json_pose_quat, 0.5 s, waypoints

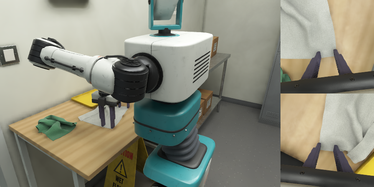R 424 -225 14, 0 0 -100, 94 35 0, 41. L 364 -9 15, 0 1 -100, -98 -20 0, 42. Base. Camera -230 632 536, 49 -78 -38, -85 -53 -1
{"right": {"position": [0.424, -0.225, 0.014], "rotation": [0.001, 0.571, 0.821, 0.000], "gripper": 0.041}, "left": {"position": [0.364, -0.009, 0.015], "rotation": [0.002, -0.775, 0.632, 0.002], "gripper": 0.042}, "base": [0.000, 0.000, 0.000]}

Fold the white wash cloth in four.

{"right": {"position": [0.425, -0.225, 0.010], "rotation": [0.002, 0.570, 0.822, 0.001], "gripper": 0.035}, "left": {"position": [0.364, -0.009, 0.011], "rotation": [0.001, -0.775, 0.632, 0.002], "gripper": 0.036}}
